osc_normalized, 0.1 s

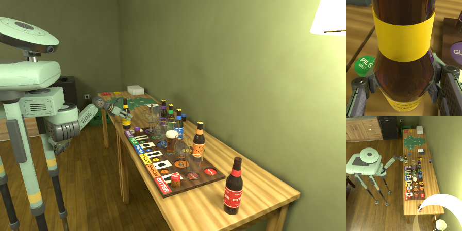R 551 478 103, 75 33 -57, 40 -92 0, 58. Base. Camera 446 -971 602, 29 90 -33, 95 -30 2

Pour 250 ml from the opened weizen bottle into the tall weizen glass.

[0.001, -0.002, -0.006, 0.000, 0.000, 0.000, 0.20, 0.000, 0.000, 0.000]
